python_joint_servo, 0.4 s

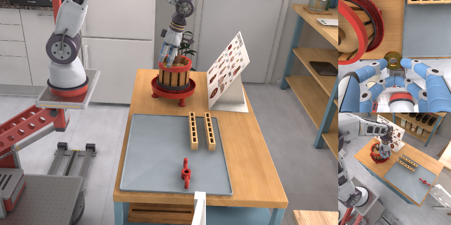R joints -5 18 112 2 65 93, 646 40 258, -26 0 -96, 1 -100 -1, 23, tips 18 -20 145, 18 19 145, -18 5 141, -18 -4 140. Torso joints 503. Base. Camera 645 -1350 859, 2 85 -53, 100 1 5
arm.servo_j([-0.082, 0.319, 1.955, 0.026, 1.133, 1.624])
arm.gripper.move(0.023)
arm.move_thumb(0.018, -0.020, 0.145)
arm.move_index(0.018, 0.019, 0.145)
arm.move_middle(-0.018, 0.005, 0.141)
arm.move_ring(-0.018, -0.004, 0.140)
torso.move(0.503)
base.move(0.000, 0.000, 0.000)

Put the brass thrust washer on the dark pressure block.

arm.servo_j([-0.299, 0.361, 1.767, 0.085, 1.248, 1.823])
arm.gripper.move(0.008)
arm.move_thumb(0.018, 0.007, 0.130)
arm.move_index(0.018, -0.021, 0.121)
arm.move_middle(-0.018, -0.020, 0.123)
arm.move_ring(-0.018, 0.021, 0.122)
